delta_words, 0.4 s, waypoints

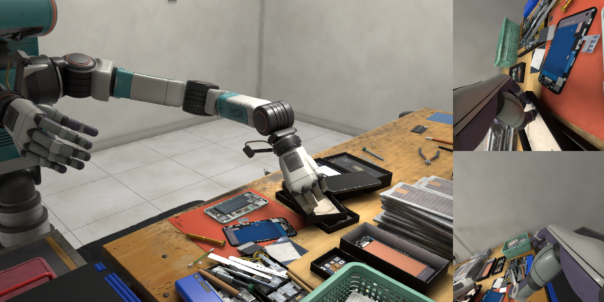R -227 223 596, 88 43 18, 24 -10 -97, 93, tips 15 -10 122, 21 103 119, 4 105 123, -13 105 119, -28 101 98. L 189 441 744, 47 88 5, -4 -4 100, 0, tips 14 -37 122, 15 -67 123, 6 -33 78, -8 -29 71, -17 -31 62. Camera 474, 0 38 93, 100 -1 0

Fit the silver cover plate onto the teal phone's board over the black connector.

R right 0 L up 20 tipaway 0t501493498i501506499m500501497r500499497l500499500
